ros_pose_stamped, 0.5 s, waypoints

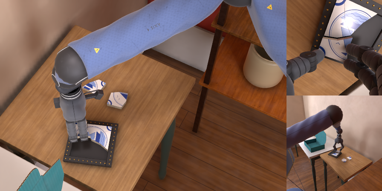R 711 241 67, -1 1 -100, -92 38 1, 36, tips 0 -29 177, 15 29 178, -15 29 178. Base. Camera 48 484 1311, 44 -32 -84, -56 -83 2
pose: {position: {x: 0.7115, y: 0.2406, z: 0.0673}, orientation: {x: 0.555, y: -0.832, z: -0.005, w: 0.001}}
gripper: {position: 0.0360}
thumb: {thumb_x: 0.0000, thumb_y: -0.0294, thumb_z: 0.1765}
index: {index_x: 0.0152, index_y: 0.0295, index_z: 0.1784}
middle: {middle_x: -0.0152, middle_y: 0.0286, middle_z: 0.1785}
base: {forward: 0.0000, left: 0.0000, turn_left: 0.000}

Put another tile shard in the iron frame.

pose: {position: {x: 0.7122, y: 0.2413, z: 0.0587}, orientation: {x: 0.551, y: -0.834, z: -0.005, w: 0.001}}
gripper: {position: 0.0213}
thumb: {thumb_x: 0.0000, thumb_y: -0.0130, thumb_z: 0.1709}
index: {index_x: 0.0152, index_y: 0.0151, index_z: 0.1744}
middle: {middle_x: -0.0152, middle_y: 0.0143, middle_z: 0.1744}
